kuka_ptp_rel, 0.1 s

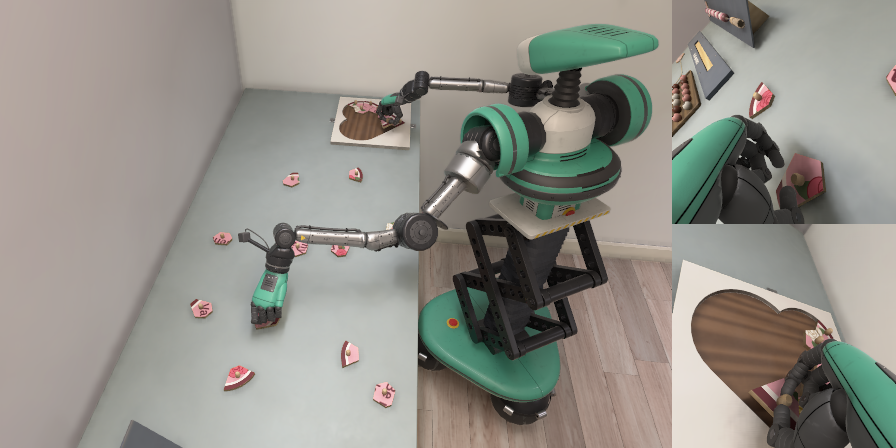R joints 84 -14 -84 43 53 -54 36, 612 200 857, 1 1 -100, 88 48 2, 1, tips 18 34 106, 19 57 108, 7 44 66, -10 42 59, -22 41 54. L joints -27 50 82 59 10 -83 62, -28 865 848, 1 0 -100, 73 -69 1, 11, tips 18 -29 107, 18 -65 108, 6 -43 74, -10 -41 66, -21 -39 59. Torso joints 225. Base. Camera -812 1006 1942, 65 -28 -70, -39 -92 0

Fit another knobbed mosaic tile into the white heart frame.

R: PTP_REL {A1 -0.43, A2 -0.09, A3 -0.14, A4 -0.23, A5 -0.34, A6 0.38, A7 0.10}
R: GRIP(0.0)
L: PTP_REL {A1 0.47, A2 -0.09, A3 -0.68, A4 -0.75, A5 -0.11, A6 0.85, A7 0.30}
L: GRIP(10.5)
